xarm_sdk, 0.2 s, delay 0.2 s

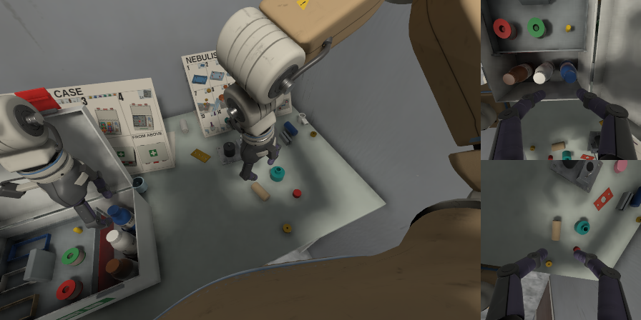R 319 -186 171, 7 -20 -98, 32 -92 21, 42, tips 0 -30 146, 0 29 147. L 356 178 173, 0 0 -100, 100 0 0, 49, tips 0 33 146, 0 -32 146. Base. Camera 87 -29 565, 56 -23 -79, -38 -92 0
right.set_servo_cartesian([318.9, -185.6, 171.4, 167.6, -0.1, 19.3])
right.set_gripper_position(282)
right.move_thumb(0.0, -29.7, 146.3)
right.move_index(0.0, 28.8, 146.7)
left.set_servo_cartesian([356.1, 178.0, 173.0, 179.8, 0.0, 90.3])
left.set_gripper_position(331)
left.move_thumb(0.0, 33.2, 145.7)
left.move_index(0.0, -32.5, 146.1)
base.move(0.0, 0.0, 0.0)

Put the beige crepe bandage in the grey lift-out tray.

right.set_servo_cartesian([323.5, -177.1, 88.8, 168.0, 0.0, 16.6])
right.set_gripper_position(400)
right.move_thumb(0.0, -38.3, 146.2)
right.move_index(0.0, 37.5, 146.7)
left.set_servo_cartesian([356.8, 179.2, 172.5, 179.9, -0.1, 90.3])
left.set_gripper_position(330)
left.move_thumb(0.0, 33.0, 145.7)
left.move_index(0.0, -32.7, 146.1)
base.move(-0.1, 0.3, 0.0)
